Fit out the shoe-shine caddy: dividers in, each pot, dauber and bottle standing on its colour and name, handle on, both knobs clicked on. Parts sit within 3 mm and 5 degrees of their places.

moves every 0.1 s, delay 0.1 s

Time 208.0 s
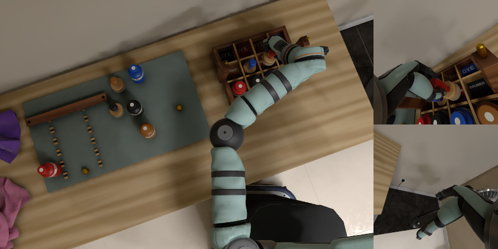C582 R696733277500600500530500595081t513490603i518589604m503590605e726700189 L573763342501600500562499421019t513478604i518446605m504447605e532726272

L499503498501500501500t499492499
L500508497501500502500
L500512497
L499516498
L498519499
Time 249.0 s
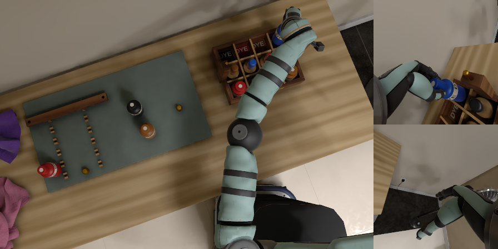C582 R696733277500600500530500595081t513490603i518589604m503590605e726700189 L583759361499600502485502401021t513478604i518445605m503445605e543725272

L498517498
L498515497
L499510497
L499504498t500496499i500503499m500501499
L499501498t500499500i500501500m500501500
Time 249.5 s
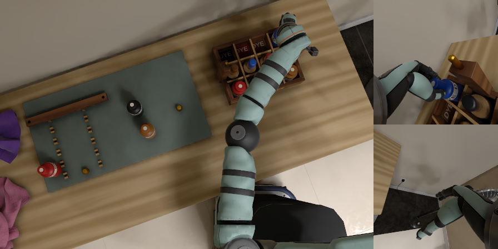C582 R696733277500600500530500595081t513490603i518589604m503590605e726700189 L583768361499600502485502401021t513478604i518445605m503445605e543729272

L499499497t500501500i500499500m500499500
Lt500502500i500498500m500498500
Lt500502500i500497500m500497500
Lt500503500i500497500m500497500
Lt500506500i500492500m500492500
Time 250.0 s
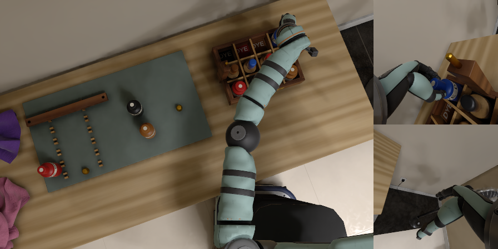C582 R696733277500600500531500595081t513490603i518589604m503590605e726700189 L583768361499600502485502401026t512481604i518443605m503443605e543729272

Lt500505500
hold
hold
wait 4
L498498498
L497498497
